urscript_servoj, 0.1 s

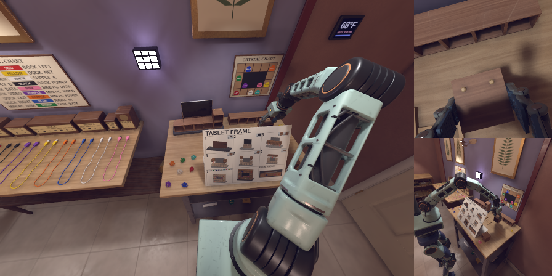R joints 36 48 19 81 -6 36 -30, 662 -220 124, 34 5 -94, 16 -99 1, 65. Torso joints 421. Base. Camera -1 137 706, 67 2 -74, 3 -100 0
servoj([0.6211, 0.8361, 0.3323, 1.4055, -0.0977, 0.6263, -0.5183])
rq_move(135)
set_torso([0.421])
set_base([0.000, 0.000, 0.0000])

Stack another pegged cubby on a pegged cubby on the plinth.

servoj([0.5377, 0.7467, 0.3158, 1.5333, -0.0924, 0.5759, -0.4255])
rq_move(150)
set_base([0.000, 0.000, -0.0001])
